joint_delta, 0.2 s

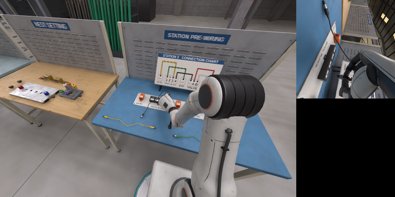R joints -15 24 136 7 -66 -43, 657 174 118, 87 -20 -45, 31 93 18, 0, tips 25 51 154, 27 79 156, 9 64 89, -15 61 79, -31 60 72. Torso joints 572. Base. Camera 19 179 779, 67 19 -72, 27 -96 0

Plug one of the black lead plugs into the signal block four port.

R412514446702579338501t503522488i503480488m500499500r500500500l501500500 B500500500
